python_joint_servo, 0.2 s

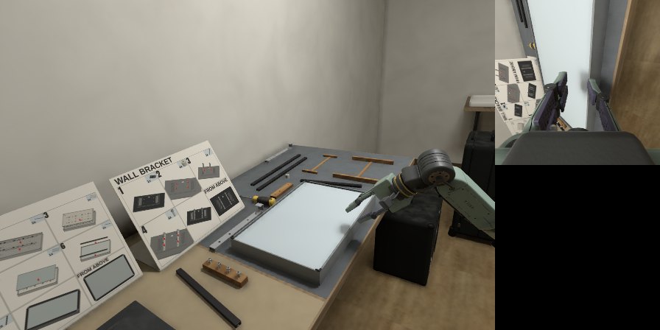R joints 53 62 -54 124 -129 97 -59, 785 6 92, 70 17 -69, -67 -17 -72, 35. Torso joints 548. Base. Camera 353 704 548, 76 -55 -34, -61 -79 -9
arm.servo_j([0.918, 1.085, -0.941, 2.165, -2.248, 1.688, -1.033])
arm.gripper.move(0.035)
torso.move(0.548)
base.move(0.000, 0.000, 0.000)

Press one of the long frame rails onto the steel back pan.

arm.servo_j([0.915, 1.090, -0.937, 2.163, -2.244, 1.690, -1.032])
